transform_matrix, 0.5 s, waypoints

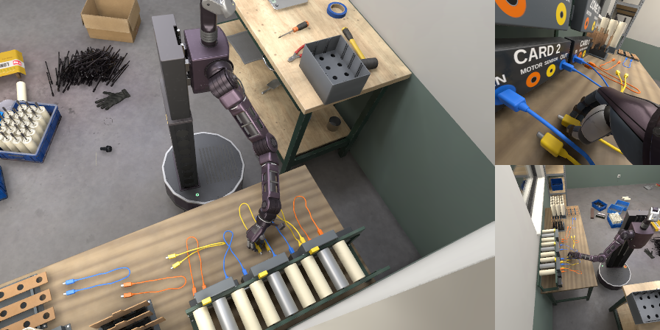R 94 -714 767, 11 -41 -91, -97 -26 0, 10, tips 13 28 104, 19 51 105, 5 50 105, -8 34 53, -17 33 48. Base. Camera -171 -1081 2232, 19 45 -87, 96 -26 8
matrix: 0.235 -0.965 0.114 0.094 -0.874 -0.261 -0.409 -0.714 0.424 -0.003 -0.905 0.767; gripper: 0.010; thumb: 0.013 0.028 0.104; index: 0.019 0.051 0.105; middle: 0.005 0.050 0.105; ring: -0.008 0.034 0.053; little: -0.017 0.033 0.048
base: 0.000 0.000 0.000

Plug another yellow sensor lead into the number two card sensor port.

matrix: 0.212 -0.972 0.103 0.084 -0.880 -0.236 -0.412 -0.676 0.424 -0.003 -0.906 0.826; gripper: 0.000; thumb: 0.013 0.041 0.099; index: 0.019 0.044 0.103; middle: 0.005 0.043 0.103; ring: -0.008 0.034 0.050; little: -0.017 0.033 0.045
